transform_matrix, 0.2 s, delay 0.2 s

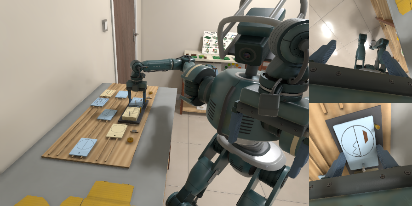R 135 -576 52, 1 0 -100, -70 72 0, 73. L 357 215 309, 0 0 -100, 0 -100 0, 110. Base. Camera 717 336 560, -55 -71 -43, -79 61 2
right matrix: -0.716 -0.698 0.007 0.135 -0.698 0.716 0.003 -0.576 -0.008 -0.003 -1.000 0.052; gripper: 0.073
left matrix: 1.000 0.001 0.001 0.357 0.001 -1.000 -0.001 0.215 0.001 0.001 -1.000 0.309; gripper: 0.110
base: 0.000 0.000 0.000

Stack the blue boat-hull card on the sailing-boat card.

right matrix: -0.718 -0.695 0.014 0.135 -0.695 0.719 0.008 -0.576 -0.016 -0.004 -1.000 0.051; gripper: 0.084
left matrix: 1.000 0.001 0.000 0.357 0.001 -1.000 0.000 0.215 0.000 0.000 -1.000 0.309
